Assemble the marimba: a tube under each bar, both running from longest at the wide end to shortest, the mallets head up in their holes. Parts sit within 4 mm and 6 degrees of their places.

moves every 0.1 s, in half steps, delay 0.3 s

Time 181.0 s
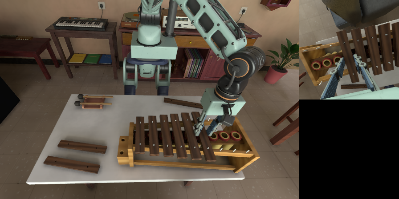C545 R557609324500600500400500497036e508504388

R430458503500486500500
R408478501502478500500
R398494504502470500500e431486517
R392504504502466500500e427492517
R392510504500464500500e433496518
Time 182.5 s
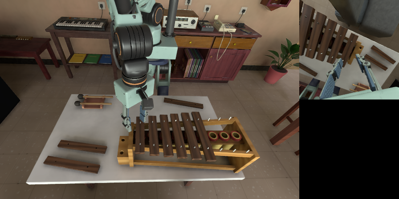C545 R491603326501600500427500432052e467497403

R400538504500464500500
R402544503500464502500
R404548503500464502500e452548507
R410552503500464500500e452554507
R412560502498468500500e458556504
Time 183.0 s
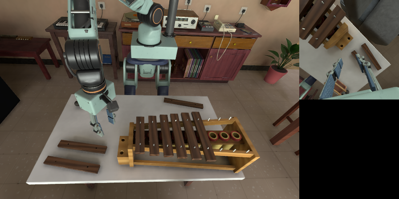C545 R464612327501600500454500411052e453506406

R422568501498474502500e468558499
R440570502500484502500
R456570502500492502500
R476562500498496502500
R490550499
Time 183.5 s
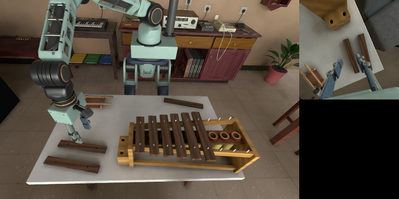C545 R439628327501600500483500401052e441521407

R498532498
R500518500
R500506500
R500502500
hold
